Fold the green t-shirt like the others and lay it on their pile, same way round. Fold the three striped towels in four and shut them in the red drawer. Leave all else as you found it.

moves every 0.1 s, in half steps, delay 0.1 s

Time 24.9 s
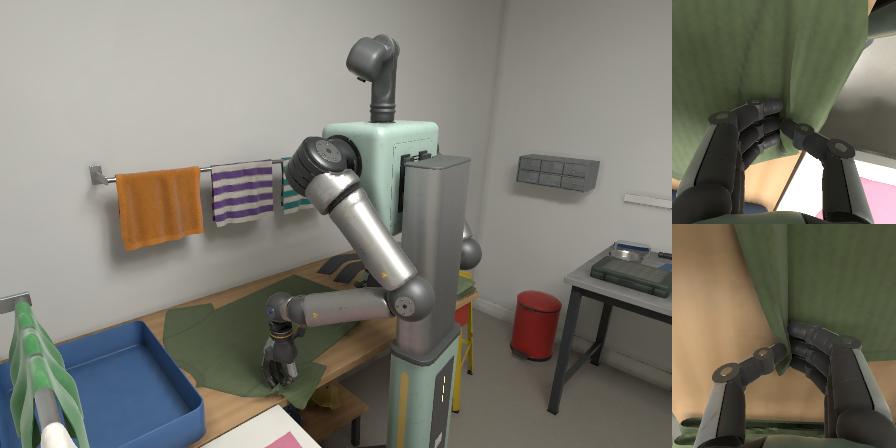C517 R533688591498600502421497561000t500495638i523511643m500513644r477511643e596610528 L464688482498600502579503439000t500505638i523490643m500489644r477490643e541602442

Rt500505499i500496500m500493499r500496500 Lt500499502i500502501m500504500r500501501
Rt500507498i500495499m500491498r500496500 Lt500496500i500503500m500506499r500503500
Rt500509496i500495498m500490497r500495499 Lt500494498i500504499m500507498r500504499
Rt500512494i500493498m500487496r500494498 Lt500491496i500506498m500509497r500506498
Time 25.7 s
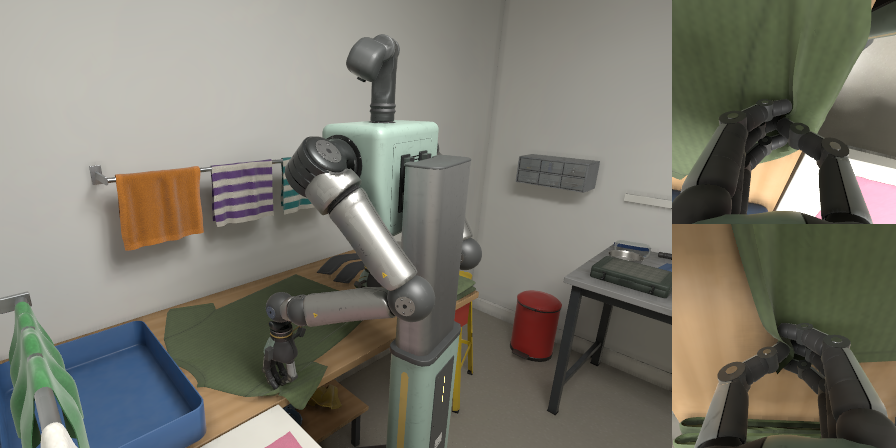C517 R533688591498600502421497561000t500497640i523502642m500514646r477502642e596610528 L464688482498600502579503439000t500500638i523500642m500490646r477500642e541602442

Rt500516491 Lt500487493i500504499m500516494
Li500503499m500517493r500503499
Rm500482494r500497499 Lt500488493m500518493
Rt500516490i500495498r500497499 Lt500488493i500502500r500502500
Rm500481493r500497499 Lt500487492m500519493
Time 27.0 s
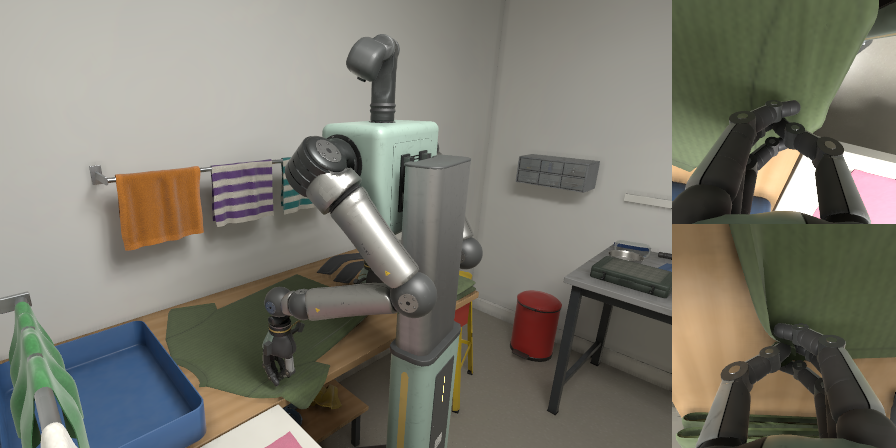C517 R532686592498600502421497561000t500499640i523498642m500515648r477496641e597610530 L463685483498600502579503439000t500496639i523508640m500488648r477507640e543602445

L500500500r500501500
Rm500478492 Lt500488493i500499501m500522491r500500501
Rt500517489i500496498 Lt500494496i500496502m500518493r500497502
Rm500478491 Lt500500499i500494503m500514495r500494503
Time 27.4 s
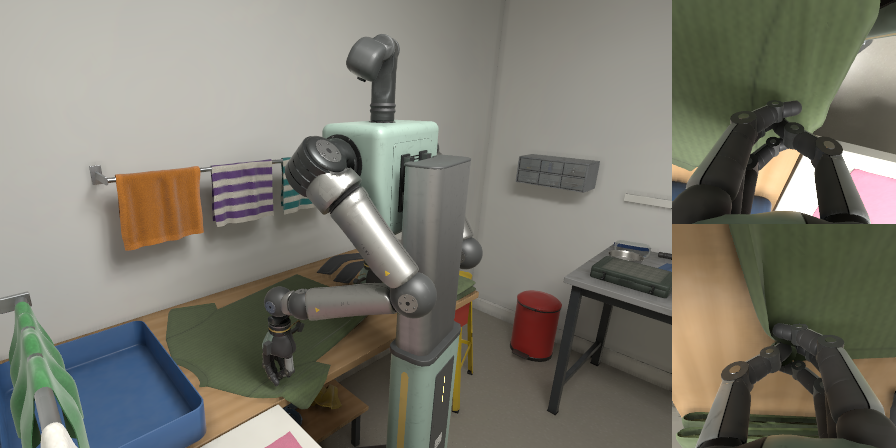C517 R532686592498600502421497561000t500500640i523498642m500515648r477496641e597610530 L463685483498600502579503439000t500496639i523509640m500488648r477508640e543602445

Lt500507502i500491505m500510497r500491505
Lt500509503i500491504m500508498r500491504
Ri500496498 Li500494503r500494503
Lm500505498
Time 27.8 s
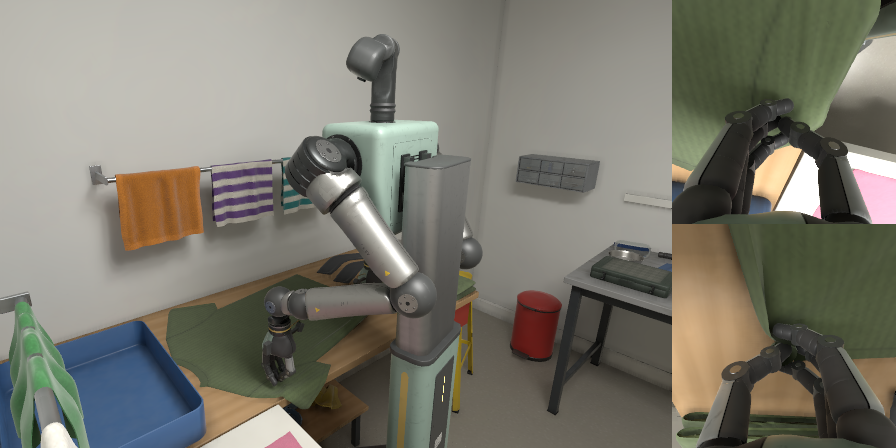C517 R532686592498600502421497561000t500500640i523497642m500515648r477496641e597610530 L463685483498600502579503439000t500503642i523500645m500491648r477500645e543602445

Rm500477491 L500498502t500503501i500498501m500503499r500498501
L504498514t500515503i500486503m500490501r500486503
L508498524t500531504i500471503m500469501r500471503
Rr500498500 L510498528t500541502i500459501m500464500r500460501
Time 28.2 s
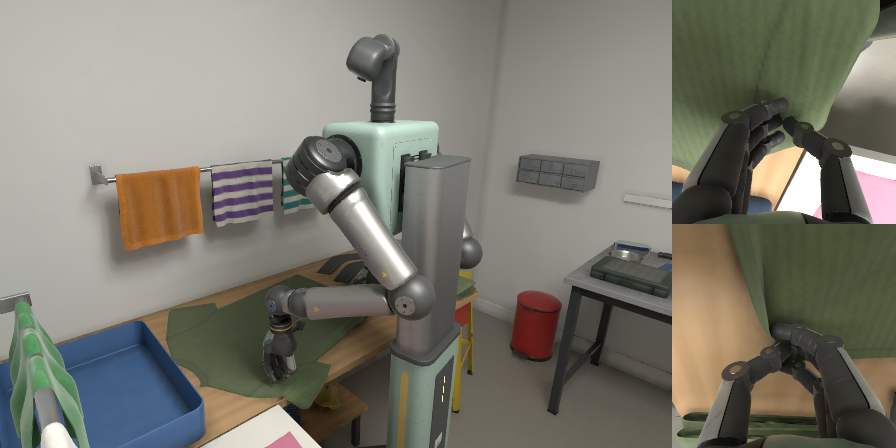C517 R532686592498600502421497561000t500500640i523497642m500515648r477496641e597610530 L464684485498600502579503439005t500511644i523492647m500488649r477492647e542602443

L508498526t500536500i500468500m500466498
Rt500517489 L504498516502500500500t500526498i500478498m500479497r500478498
Ri500496498 Li500487498r500486498
Lt500507499m500496499
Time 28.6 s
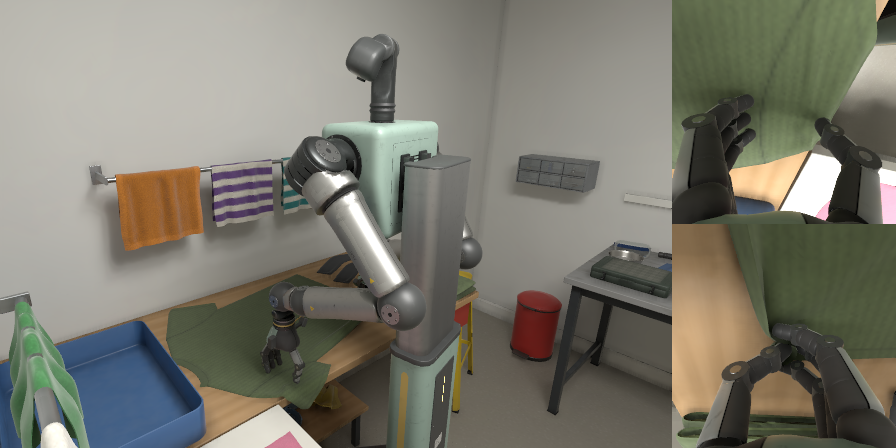C517 R532686591498600502421497561000t500500640i523497642m500515648r477494641e597610530 L465684489498600502579503439080t500548645i523456648m500451648r477456648e535603434

hold
Rt500517489 Lt500501500
Lt500500501i500499500
hold
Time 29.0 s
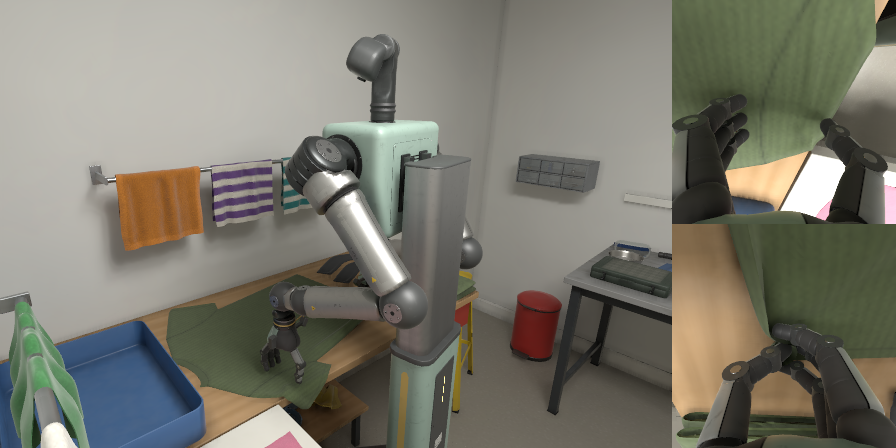C517 R532686592498600502421497561000t500500640i523497642m500515648r477494641e597610530 L465684489498600502579503439086t500552644i523450647m500449647r477450646e536602435

Ri500496498
hold
L500504500
L500510500
L500512500
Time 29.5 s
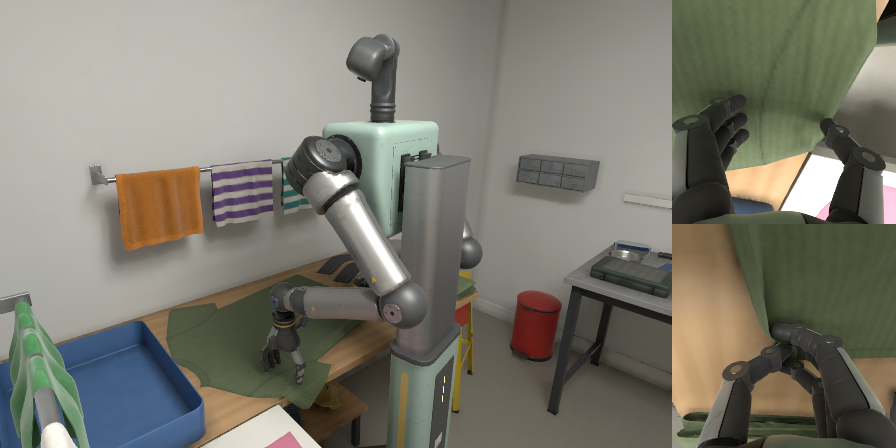C517 R532686592498600502421497561000t500500641i523497642m500515648r477494641e597610530 L465685489498600502579503439086t500553645i523450647m500449647r477450646e536602435

L500512500
L500514500
L500514500500500502500t500499500m500499500r500501500
L500508502t500497500i500502500m500503500r500502500
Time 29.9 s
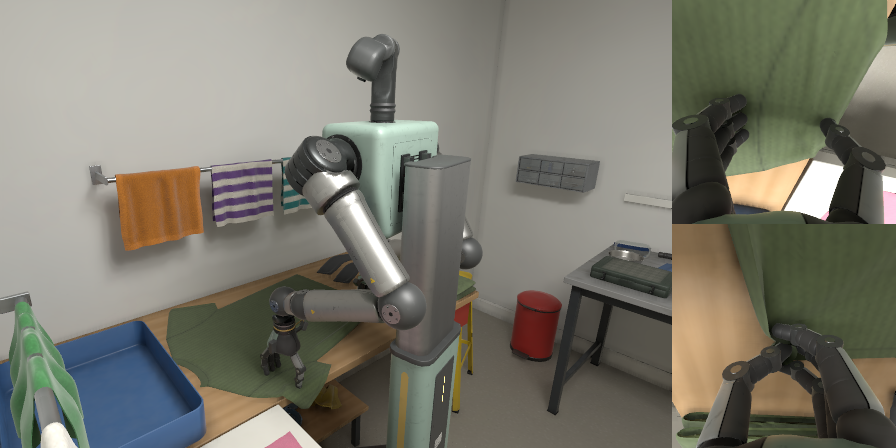C517 R532686592498600502421497561000t500500641i523497642m500515648r477494641e597610530 L465688489497600502579504439086t500553645i523450647m500449647r477450646e536603436

L500506502t500494500m500501500r500503500
L496506502t500484499i500508500m500507500r500508500
L494504504t500471497i500514500m500513500r500514500
L494504506t500466495i500517499m500516499r500517499
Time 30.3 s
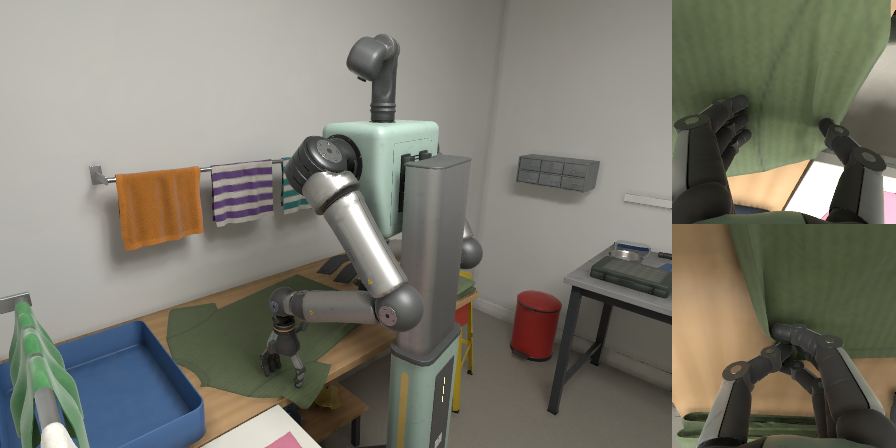C517 R532686591498600502421497561000t500500641i523497642m500515648r477494641e597610530 L465688489498600502579503439078t500549645i523454647m500452647r477455646e534604435

Lt500470494i500515498m500515498r500515498
Ri500496498 L496504504t500477493i500518497m500517497r500517497
L496502502t500488497i500514498m500514498r500514498
Rm500476490 L496500502t500497500i500508499m500509499r500508499
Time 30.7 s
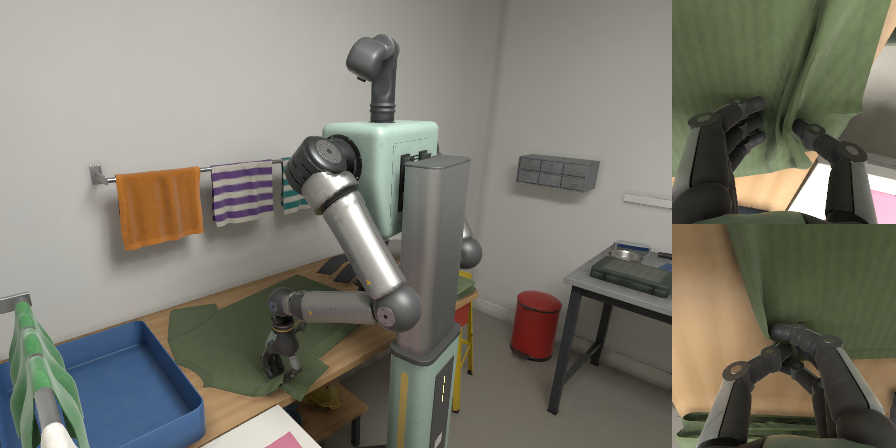C517 R532686592498600502421497561000t500500640i523496641m500515648r477494641e597610530 L464689490497600502579504439027t500516639i523473645m500471645r477474644e533604435

L498500504t500507504i500500501m500502501r500500501
Rt500517489 L496500504502500502500t500516506i500493503m500495502r500492503
Lt500517505i500492502
Rr500499499 L496500502i500494502
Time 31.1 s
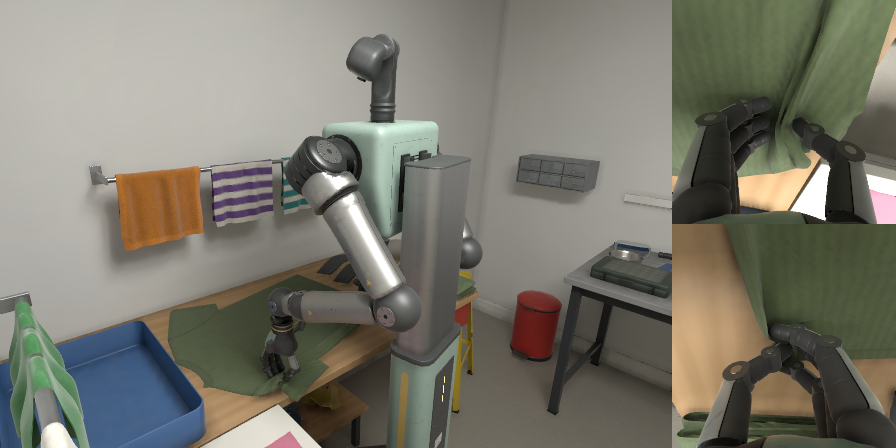C517 R532686592498600502421497561000t500500641i523496641m500515648r477494641e597610530 L463688491496600504579506439029t500521642i523475646m500474646r477475646e533605436

L496502502t500511503m500499501r500497501
L496504502t500512502i500497500m500498500r500497500
L498504502t500509502i500501500m500501500r500501500
L498504502t500508502r500501500
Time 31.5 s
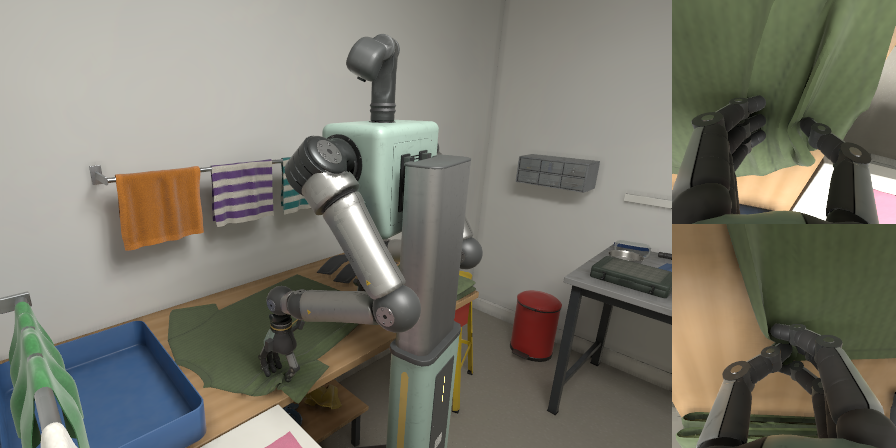C517 R532686592498600502421497561000t500500641i523496641m500515648r477493640e597610530 L462688492496600503579505439041t500529644i523470647m500471647r477470647e533605436

L498504502t500503501i500501500m500501500r500501500
Lt500496500i500502500m500502500r500502500
L500506500t500491498i500503499m500504499r500504499
Lt500490498i500504499m500504499
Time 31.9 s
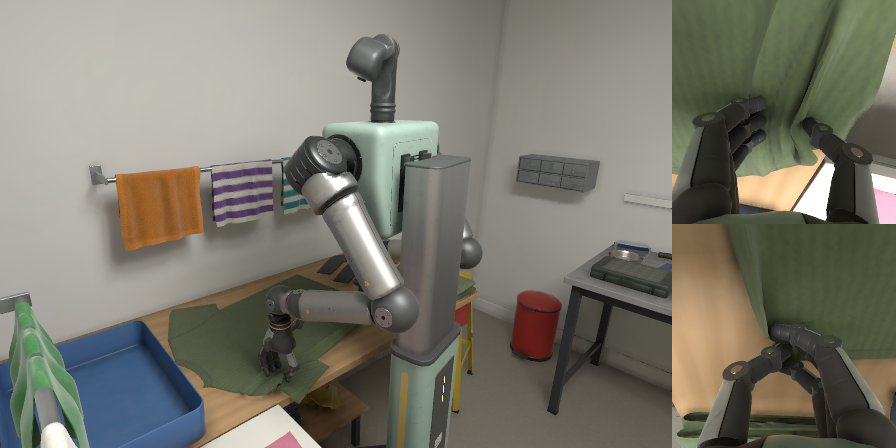C517 R532686592498600502421497561000t500500641i523496641m500515648r477493640e597610530 L462688492496600503579505439040t500530645i523472647m500472647r477472647e532606437

Lr500504499
Lt500497500r500502500
Lt500500501
Lt500502502m500500501
Li500500501
Lt500502501
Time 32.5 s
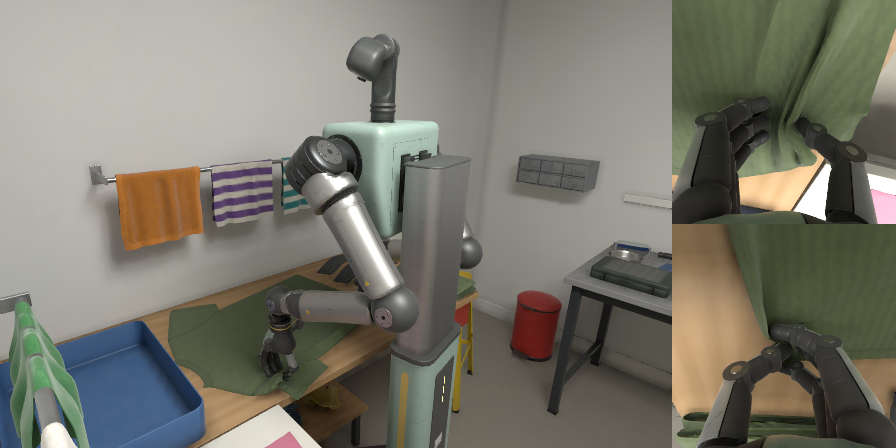C517 R532686592498600502421497561000t500500641i523496641m500515648r477493640e597610530 L462688492496600503579505439030t500523644i523475646m500475646r477476646e532606437

Lt500503501r500499500
L498504500t500502501i500501500m500501500r500501500
L498504502t500500501r500500501
L498504502t500496499i500503499m500503499r500502499
Lt500492498i500505499m500505499r500504499
L498504500t500492498
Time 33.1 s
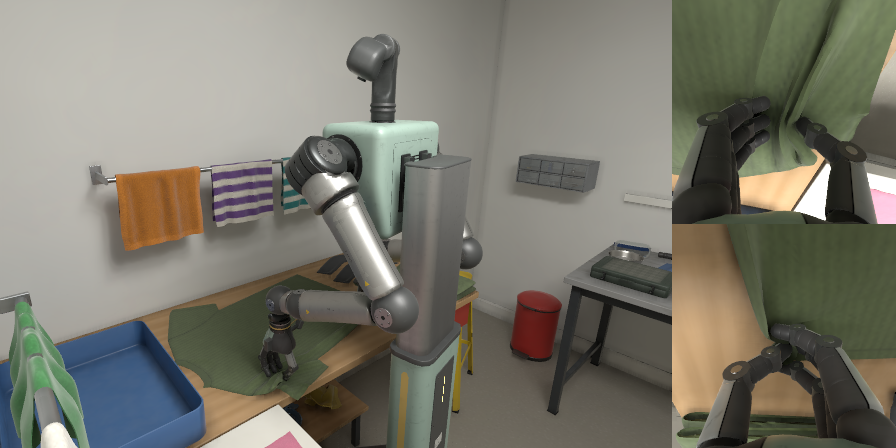C517 R532686592498600502421497561000t500500641i523496641m500515648r477493640e597610530 L461688492496600503579505439029t500523644i523476646m500476646r477476646e532606437

L498502500t500488497i500507499m500507499r500507499
Lt500487495i500508498m500508498r500508498
L498500502t500486495i500509498m500509498r500509498
Li500508498m500507498r500508498
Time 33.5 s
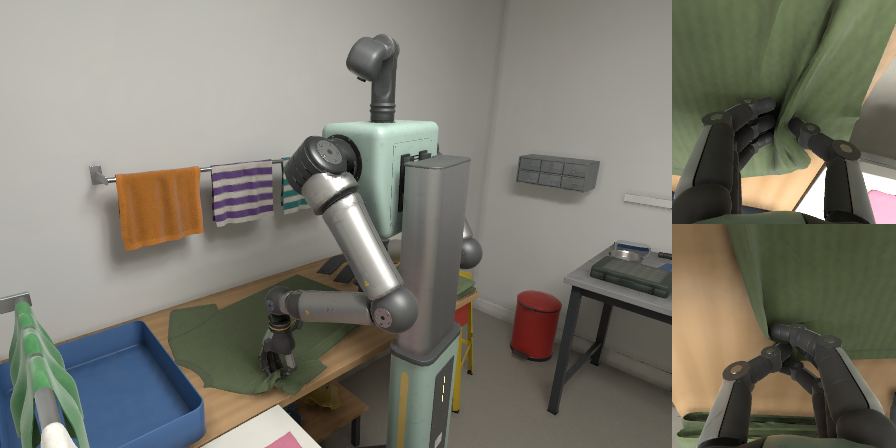C517 R532686592498600502421497561000t500500641i523496641m500515648r477493640e597610530 L461688493496600503579505439011t500512641i523483645m500483645r477483645e532606437

Lt500496500i500504500m500504500r500504500
Lt500499501
L498500500
L498500502t500496499i500502500m500506499r500503500
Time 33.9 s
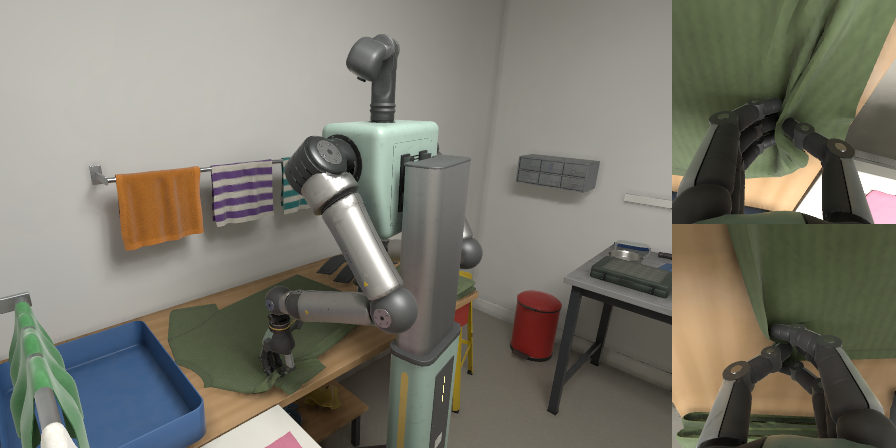C517 R532686592498600502421497561000t500500641i523496641m500515648r477493640e597610530 L461688493496600503579505439003t500507640i523489644m500486645r477489644e532606437

Lt500493497i500504499m500507498r500504499
Lt500493498
L498500500t500494498
Lt500488494i500506498m500511496r500506498
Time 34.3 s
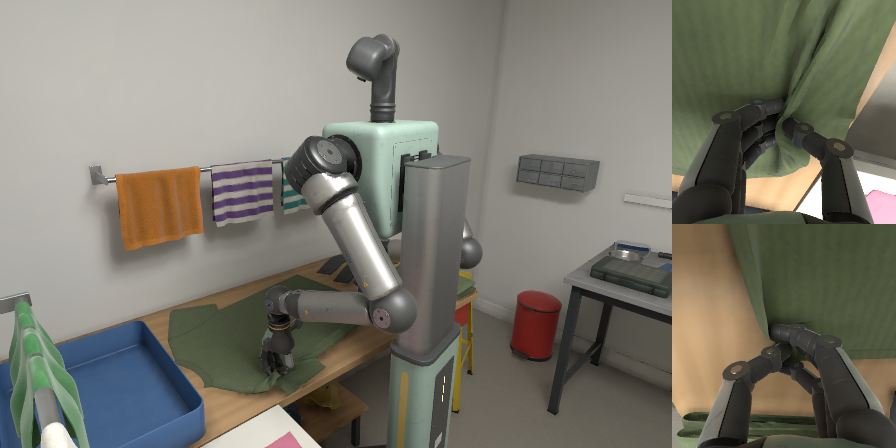C517 R532686592498600502421497561000t500500641i523496641m500515648r477493640e597610530 L460688493496600503579505439002t500506641i523491644m500487646r477491644e532607437

Lt500486493i500506498m500512496r500507498
L498502502t500484491i500507497m500514495r500508497
Lt500483490i500507497m500515494r500508497
Lt500482489i500507497m500516494
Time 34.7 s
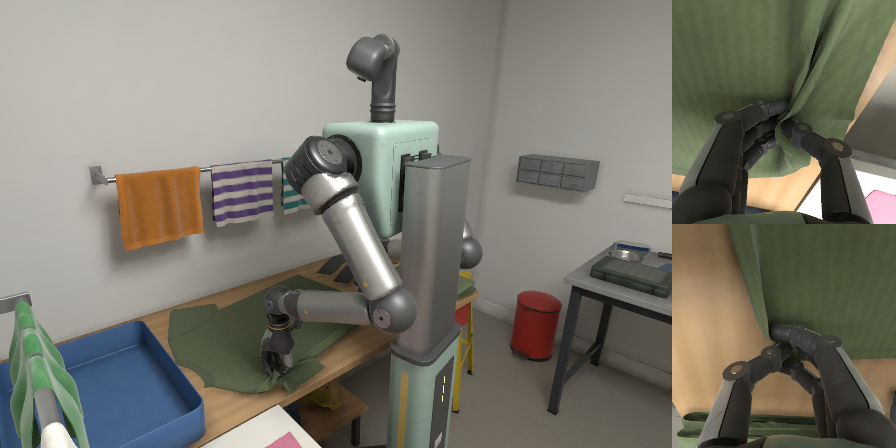C517 R532686592498600502421497561000t500500641i523496641m500515648r477493640e597610530 L460688493496600504579506439002t500505641i523495643m500486646r477494643e531607438

hold
Lm500517494r500506498
hold
Li500505498
hold
R500498500 L498498500t500482489
R496488504 L496484504
R492476506 L492468506i500505498r500506497
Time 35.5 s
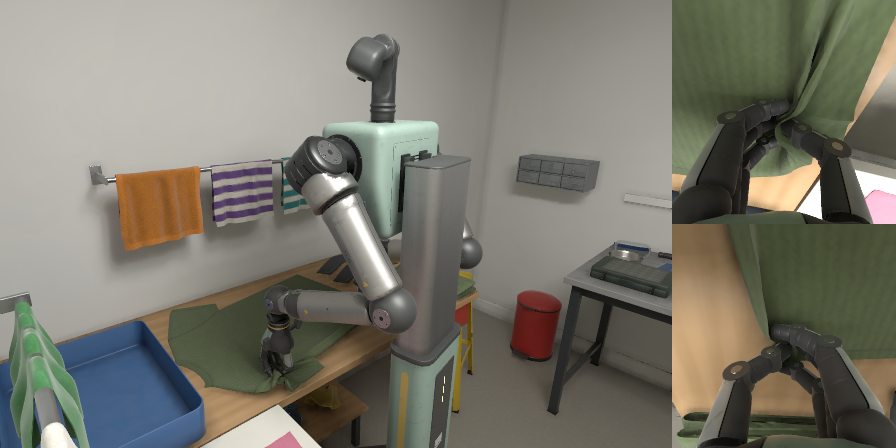C517 R532686592498600502421497561000t500500641i523496641m500515648r477493640e597610530 L460688493496600504579506439002t500505641i523497643m500485646r477496643e531607438

R488470508 L490460508498500498500m500518493
R490472508 L490460508i500505498
R490472508 L490460506
R490472508 L490460506500500498500i500505498
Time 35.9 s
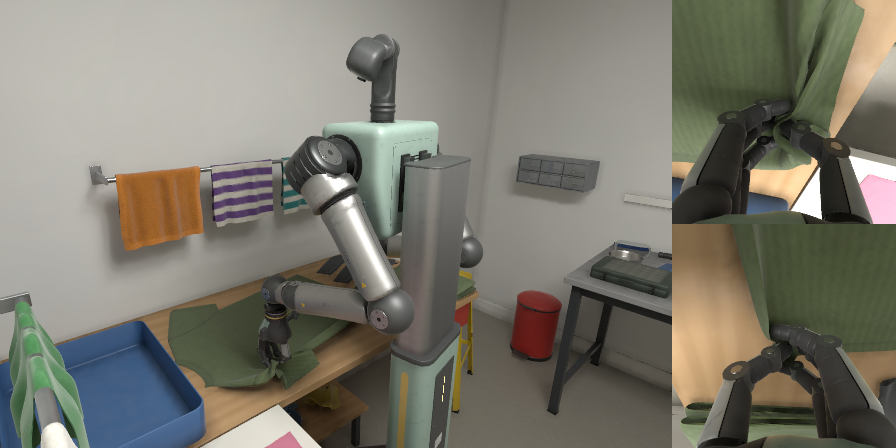C517 R530680593498600502421497561000t500500641i523495641m500515648r477493640e599611534 L458680495497600503579504439001t500504640i523497643m500485647r477497643e530608438

R490472508 L490460506t500482490m500519493
R490474508 L492462506498500498500
R494484504 L494478504
R498494500 Lt500482489i500506497r500506497
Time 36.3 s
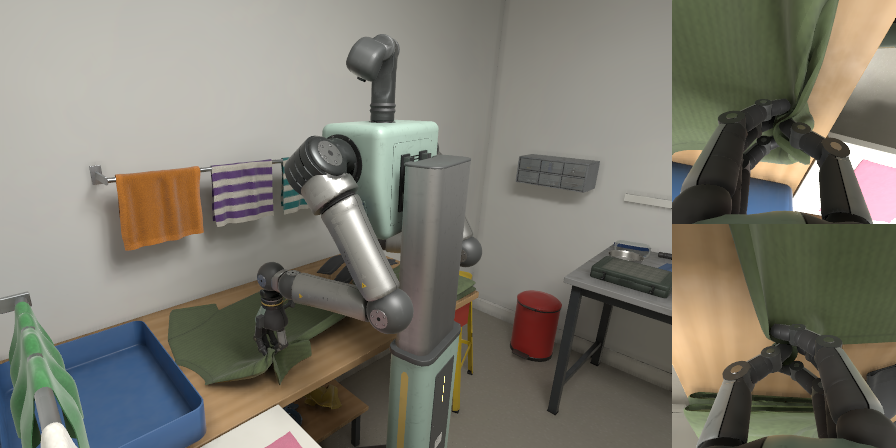C517 R528674595498600502421497561000t500500641i523495641m500515648r477493640e599612539 L456672496498600502579503439001t500503641i523497643m500485647r477497643e530609441

L500500498m500520492
hold
hold
hold
hold
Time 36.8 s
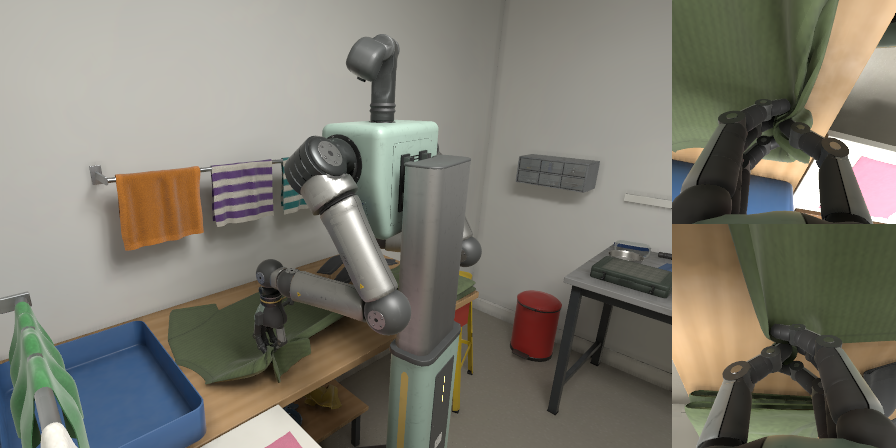C517 R528673595498600502421497561000t500500641i523495641m500515648r477493640e600613539 L456671496498600502579503439001t500503641i523497643m500484647r477497643e529610441

hold
hold
hold
hold
L500498500
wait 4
R492494508 L492496506
R484490514 L482494514
R478488520 L474494518
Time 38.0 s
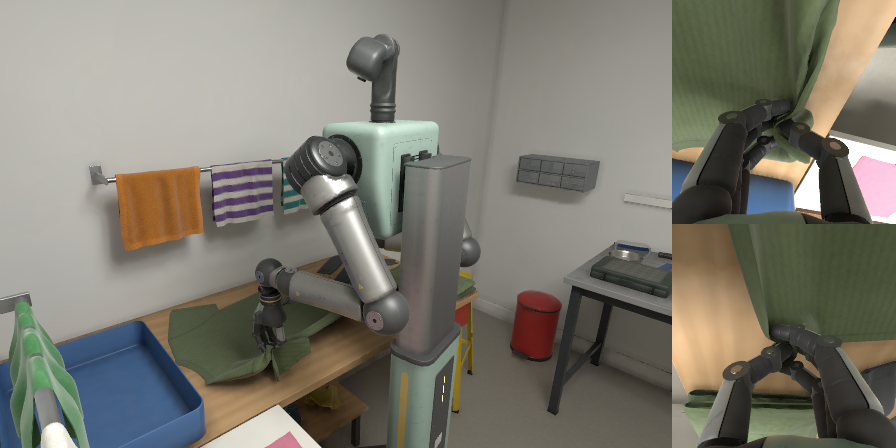C517 R527673596498600502421497561000t500500641i523495641m500515648r477493640e599613540 L455670497498600502579503439001t500503641i523497643m500484647r477497643e528610441

R472488522 L470494522
R470490524 L466494524
R468492526 L466496524
R466496528 L464498526
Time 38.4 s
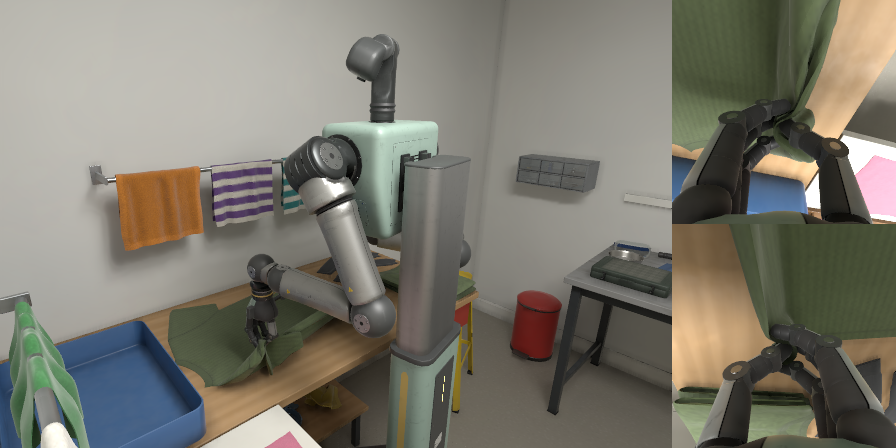C517 R521670601498600502421497561000t500500641i523495641m500515648r477493640e594617545 L448669503498600502579503439001t500503641i523497643m500484647r477497643e522615446

R464500530 L462500526
R464506530 L460504529r500506498
R464512530500500502500 L462512528
R464516530 L462520526
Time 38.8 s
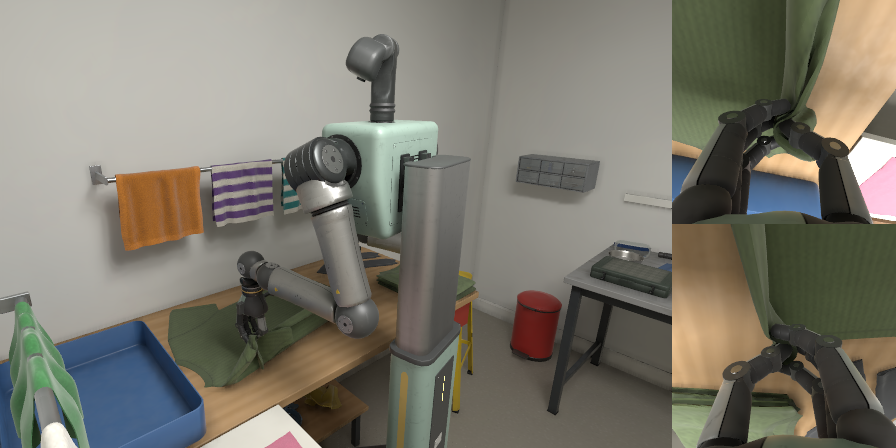C517 R513671608498600502421497561000t500500641i523495641m500515648r477493640e586621552 L440670509498600502579503439001t500503641i523497643m500484647r477498643e514620452

R468520526 L464524524
R474524522 L470524522m500521492r500506497
R478526518 L476524518
R482526516 L480526514
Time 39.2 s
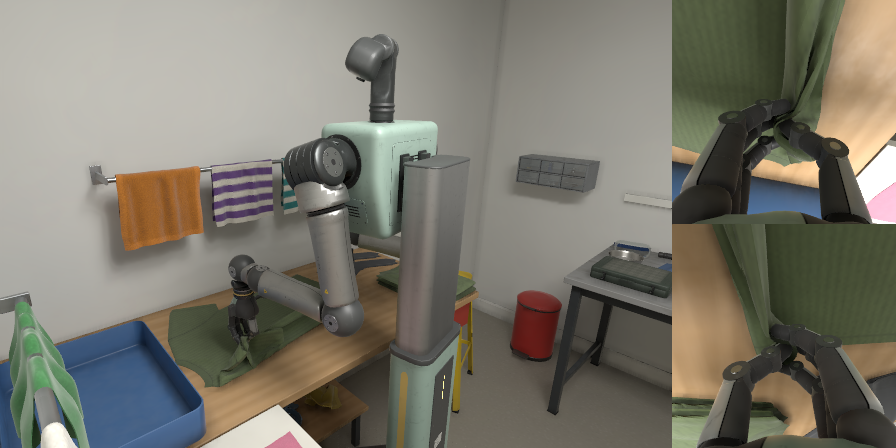C517 R506677614498600502421497561000t500500641i523495641m500515648r477493640e577623556 L432676515498600502579502439001t500503641i523497643m500484647r477498643e506622458

R486526512 L484528512
R488526508 L486526510i500506497
R490522506 L490520506
R496512504 L496512502
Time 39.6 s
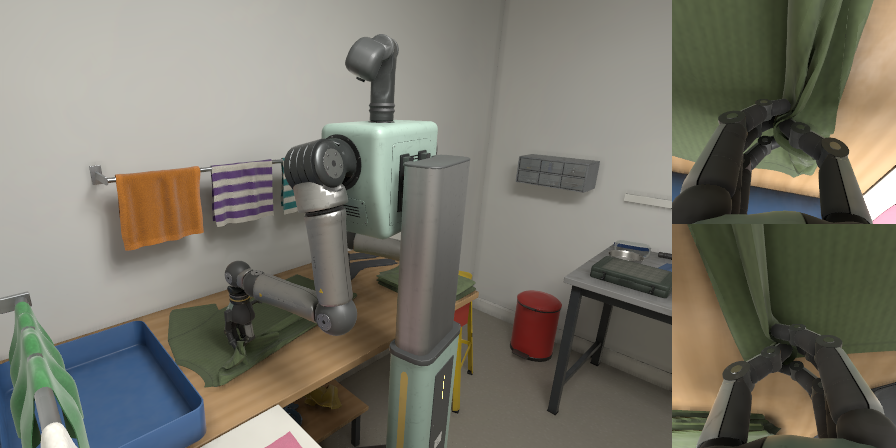C517 R502683617497600502421497561000t500500641i523495641m500515648r477493640e572624557 L429682518498600502579502439001t500503641i523497643m500485647r477498643e502623461

L500502500
hold
hold
hold
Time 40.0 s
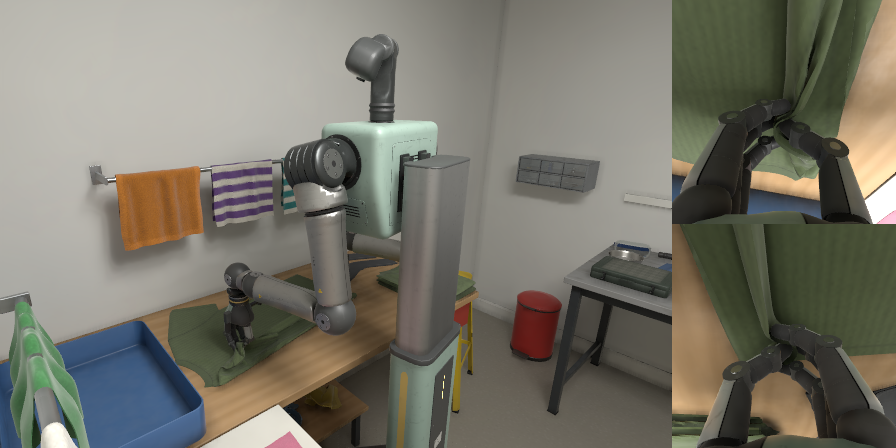C517 R502684617497600502421497561000t500500641i523495641m500515648r477493640e571624557 L428683518498600502579503439001t500503641i523497643m500485647r477498643e501624462

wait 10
R504502498 L502502498
R508506494 L502506498t500481488
R510508492 L500508498
R508506494 L500506498t500482488
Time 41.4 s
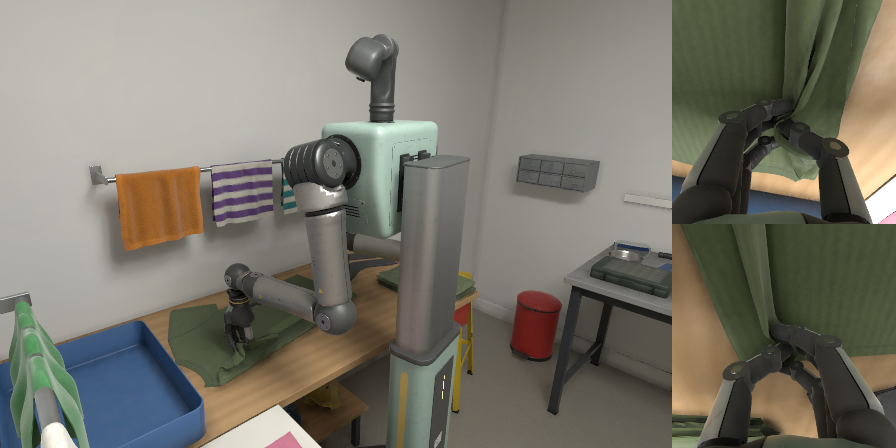C517 R503684617497600502421497561000t500500641i523495641m500515648r477493640e572624556 L428683518498600502579503439001t500503641i523497643m500485647r477498643e501624461

R502502500t500510494i500502501m500481493r500505503 L496502502t500488493i500502499m500516494r500501499
R494500506t500499500i500508503m500487496r500510505 L492500506t500501500i500496502m500509497r500495502
R490500508t500487504i500516505m500496498r500517506 L488500508t500513504i500488504m500501499r500487504
R490500508t500489505i500512505m500493498r500512505 L490500508t500511504i500491503m500504499r500491503
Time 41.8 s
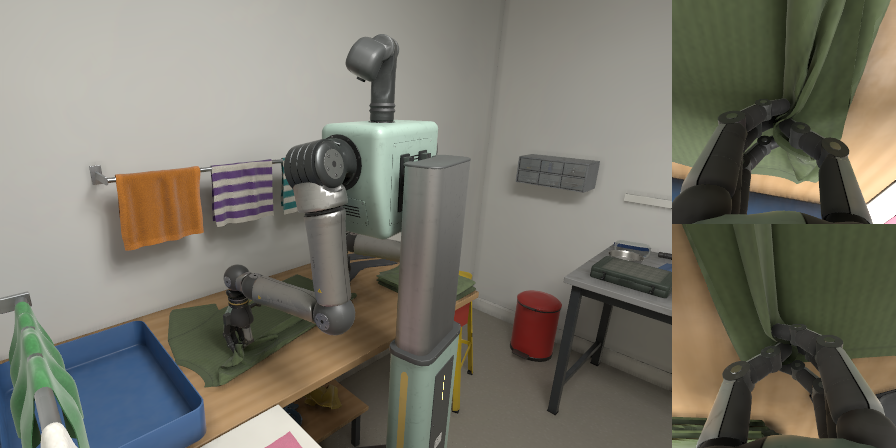C517 R503685617497600502421497561000t500500641i523498642m500515649r477497642e571624556 L427684519498600502579503439001t500504641i523496643m500485647r477497643e500624462

R490500506t500486504i500512503m500496497r500514503 L490498508t500514503i500489502m500499499r500489502
R490498506t500490503i500504501m500496498r500506501 L490498506t500507502i500496501m500500499r500497501
R490498506t500488501i500505500m500503499r500506500 L490498506t500506500i500495500m500496500r500495500
R490500508t500491500i500506500m500508500r500506500 L490498508t500506500i500494500m500493500r500494500
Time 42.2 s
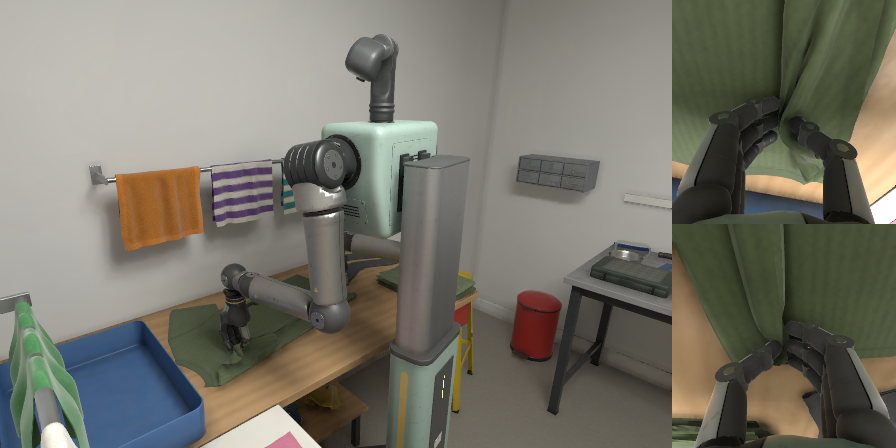C517 R500685619497600502421497561006t500487645i523512647m500510646r477512647e569624558 L425684521498600502579503439013t500517645i523485647m500486646r477485647e498624464

R488500510t500492499i500509500m500511501r500509500 L484500512t500509500i500491500m500490501r500491500
R482498512t500492499i500511500m500512501r500511500 L476500518t500511500i500489500m500489500r500489500
R478498514t500488499i500512500m500512500r500511500 L470500522t500512500i500488500m500488500r500488500
R476500516t500489500i500512500m500512500r500512500 L466500524t500510500i500490500m500490500r500490500
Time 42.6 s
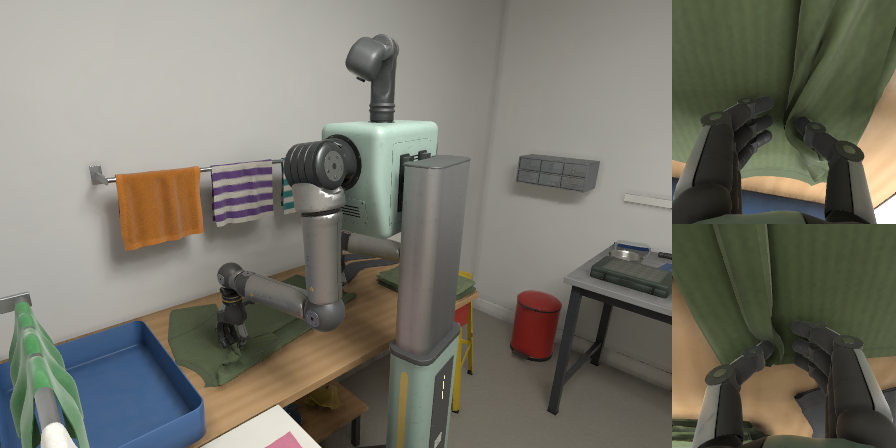C517 R497685621497600502421497561024t500477645i523519647m500519647r477520647e566625560 L421685524498600502579503439029t500524645i523477647m500477647r477477647e494625467

R474498518t500491500i500510500m500510500r500510500 L462500526m500493500r500493500
R474498518 L460500529
R472498518r500503500 L460498529
R472498518 L462498528
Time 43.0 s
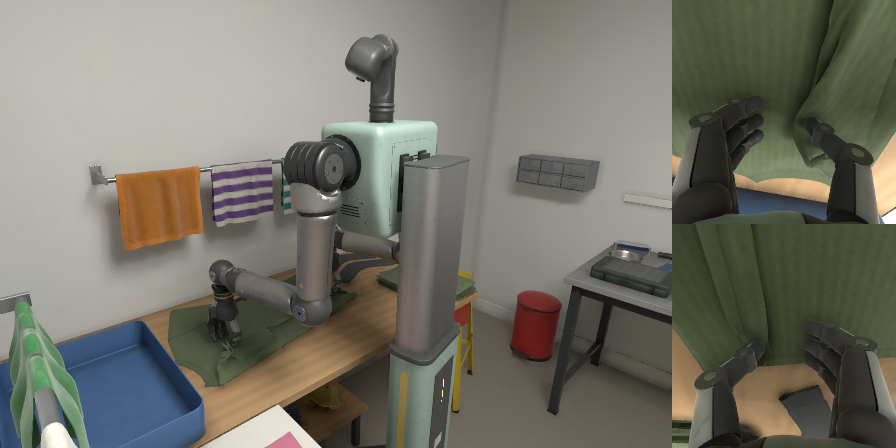C517 R492685625497600502421497561047t500467645i523532647m500531647r477532647e561625565 L413685530498600502579502439048t500534645i523468647m500468646r477468647e486625474

R474496516 L464498526
R476492514 L466496524
R476484514 L468490522
R480476512 L472482520
